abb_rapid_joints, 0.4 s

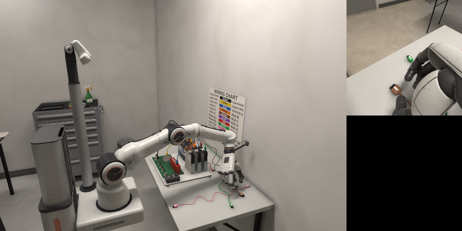R joints -10 67 44 -71 115 136, 765 -47 50, 31 -35 -88, -85 -52 -9, 21, tips 24 37 154, 24 97 156, 9 62 105, -14 57 94, -30 55 85. Torso joints 485. Base. Camera 32 -931 814, 33 90 -29, 94 -34 -1
MoveAbsJ [-10.0,67.3,43.7,-70.8,114.7,136.4], vmax, fine, tool0;
g_MoveTo 20.9;
Set_thumb [24.1,36.9,154.3];
Set_index [24.3,96.6,156.5];
Set_middle [8.6,61.5,105.5];
Set_ring [-13.8,57.3,93.8];
Set_little [-30.1,55.3,84.8];
Set_torso [484.6];
Set_base [0.0,0.0,0.0];

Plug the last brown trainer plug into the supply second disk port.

MoveAbsJ [-9.8,69.3,41.0,-71.3,116.1,137.5], vmax, fine, tool0;
g_MoveTo 21.0;
Set_thumb [24.2,37.3,154.3];
Set_index [24.2,96.2,155.8];
Set_middle [8.8,61.9,104.9];
Set_ring [-13.8,57.3,93.6];
Set_little [-29.8,55.3,84.8];
Set_base [-0.1,-0.2,0.0];
